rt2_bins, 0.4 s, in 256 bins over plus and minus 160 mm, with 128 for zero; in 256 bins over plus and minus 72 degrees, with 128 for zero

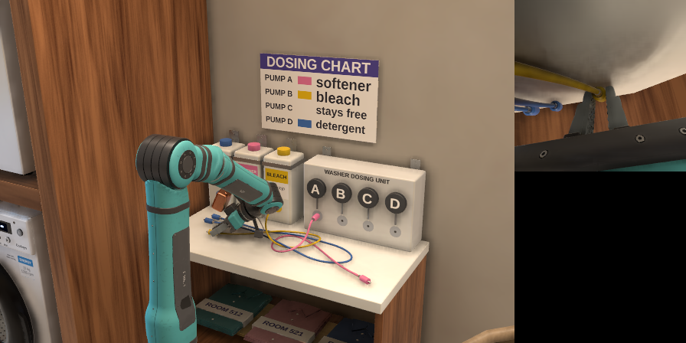R 497 244 16, -31 75 -58, -92 -39 -1, 16. Camera -843 -1021 859, 74 59 -33, 62 -78 -3

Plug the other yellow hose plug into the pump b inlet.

0 134 112 155 128 128 118 255
